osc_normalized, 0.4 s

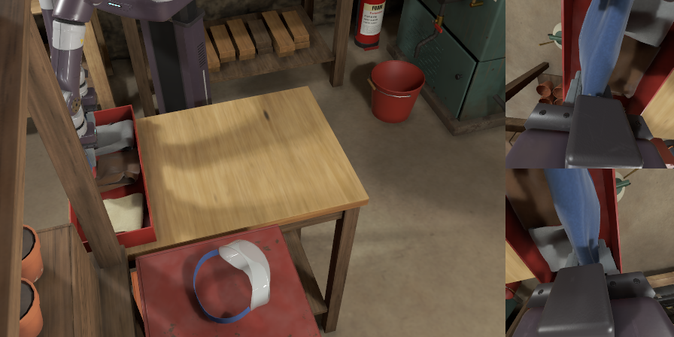R 442 156 871, 11 4 -99, 68 -73 4, 32. L 533 244 873, -5 -8 -100, -70 71 -2, 27. Base. Camera 1101 1148 1874, -57 -37 -74, -52 85 -3

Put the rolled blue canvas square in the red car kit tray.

[0.001, -0.001, -0.062, -0.007, -0.026, 0.002, 0.53, 0.002, -0.001, -0.064, -0.016, -0.016, -0.002, 0.62, 0.000, 0.000, 0.000]
